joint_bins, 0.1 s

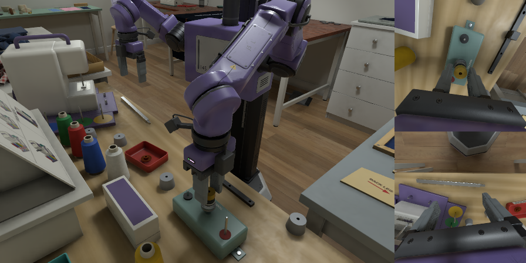R joints 152 51 49 126 -25 -98 87, 379 -190 163, 0 0 -100, 0 100 0, 94. L joints 134 13 1 65 13 -81 103, 614 342 105, 0 0 -100, -100 10 0, 35. Torso joints 564. Base. Camera 932 574 498, -65 -54 -53, -64 77 1

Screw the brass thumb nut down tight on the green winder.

128 128 128 128 128 128 128 255 128 122 119 128 139 128 164 94 128 128 128 128
